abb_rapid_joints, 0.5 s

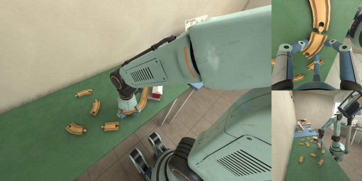R joints -9 -15 131 -3 50 -145, 305 43 36, 1 0 -100, -91 41 0, 46, tips 0 -35 147, 27 15 146, -24 14 146. Torso joints 24. Base. Camera 84 163 504, 52 -40 -76, -61 -79 0
MoveAbsJ [-9.2,-14.9,130.8,-2.9,49.9,-144.9], vmax, fine, tool0;
g_MoveTo 46.4;
Set_thumb [0.0,-34.8,146.9];
Set_index [26.9,15.1,146.0];
Set_middle [-24.2,14.1,145.7];
Set_torso [24.2];
Set_base [0.0,0.0,0.0];

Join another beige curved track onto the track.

MoveAbsJ [-7.8,-14.5,131.9,-2.5,48.4,-146.4], vmax, fine, tool0;
g_MoveTo 31.1;
Set_thumb [0.0,-29.5,145.7];
Set_index [24.8,11.7,145.1];
Set_middle [-23.7,10.4,145.0];
Set_base [-0.1,-0.1,0.0];
